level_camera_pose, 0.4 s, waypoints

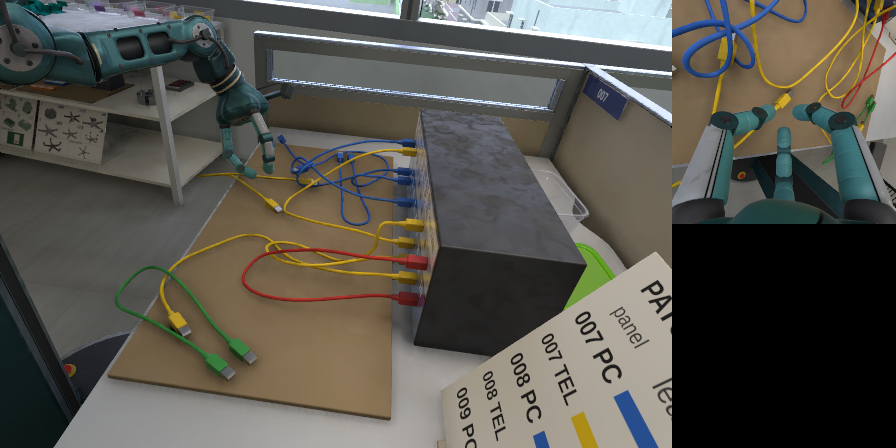R -113 366 701, 37 80 -46, -42 -30 -86, 25, tips 0 -21 153, 18 10 152, -18 10 152. Base. Camera 442, 4 57 82, 100 -7 0
R472592425537580454458470414025t500500500i500500500m500500500 B500500500

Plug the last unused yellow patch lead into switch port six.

R476605418540581457464471411025m499501500
